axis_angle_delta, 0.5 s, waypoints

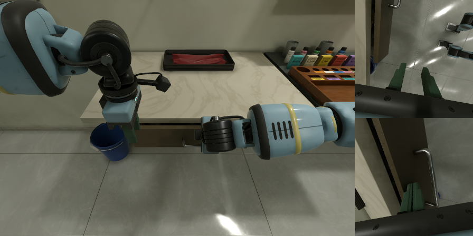R 587 -100 755, 64 -1 -77, -77 1 -64, 0. L 479 111 899, 0 0 -100, -100 0 0, 34. Base. Head 0 45. Camera 228 0 1200, 71 0 -71, 0 -100 0

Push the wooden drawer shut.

right position: 1.4 0.0 0.0; rotation: 0.01 -0.94 -0.35 0.1; gripper: 0.5
left position: 0.0 0.0 0.0
base: 0.0 0.0 0.0
